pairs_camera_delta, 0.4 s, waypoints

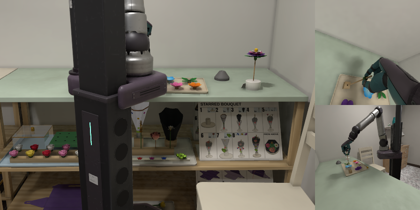R -85 -313 1763, 0 95 32, 39 -29 87, 2, tips 16 35 124, 16 58 125, 6 45 63, -10 42 56, -22 41 51. Base. Camera 1243, 1 -95 -31

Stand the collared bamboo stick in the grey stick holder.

position x=+90 y=-36 z=+3 rotation rx=-0.2 ry=+2.9 rz=+0.2 grip=-2 thumb thumb_x=+2 thumb_y=+15 thumb_z=-5 index index_x=+1 index_y=-14 index_z=-5 middle middle_x=+0 middle_y=+0 middle_z=+0 ring ring_x=-1 ring_y=+1 ring_z=-1 little little_x=+0 little_y=+1 little_z=+0 | base forward=+0 left=+0 turn_left=+0.0
